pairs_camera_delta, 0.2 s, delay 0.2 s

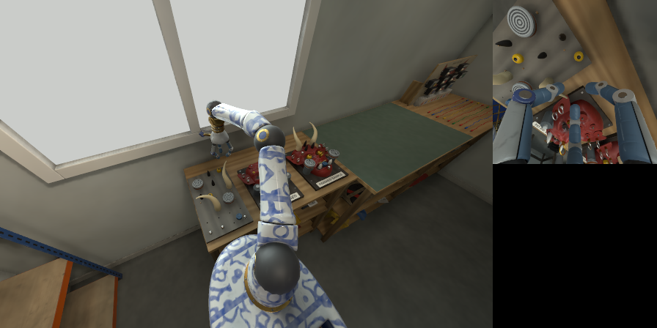R -130 -54 876, 1 72 70, 64 -54 54, 39, tips 0 -27 147, 24 14 147, -24 14 147. Base. Camera 1612, 0 -69 -72

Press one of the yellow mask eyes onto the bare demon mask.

position x=-33 y=+45 z=+66 rotation rx=+2.4 ry=-1.1 rz=-0.3 grip=+1 thumb thumb_x=+0 thumb_y=+0 thumb_z=+0 index index_x=+0 index_y=+0 index_z=+0 middle middle_x=+0 middle_y=+0 middle_z=+0
